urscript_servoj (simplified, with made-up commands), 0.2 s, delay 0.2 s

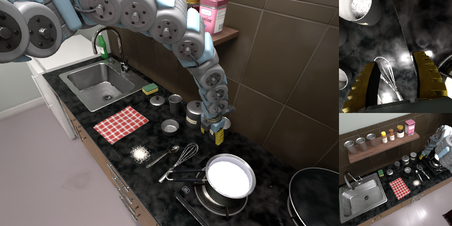R joints -24 36 36 -17 -24 -8 -22, 669 -150 1004, 19 -2 -98, -8 -100 0, 61. Torso joints 502. Base. Camera 158 -422 1633, 51 54 -67, 74 -67 2
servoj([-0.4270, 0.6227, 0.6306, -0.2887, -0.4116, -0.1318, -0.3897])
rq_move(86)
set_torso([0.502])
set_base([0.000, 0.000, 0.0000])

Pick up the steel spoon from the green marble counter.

servoj([-0.4333, 0.5748, 0.5432, -0.2613, -0.2045, -0.1854, -0.4008])
rq_move(189)
set_base([0.000, 0.000, -0.0001])
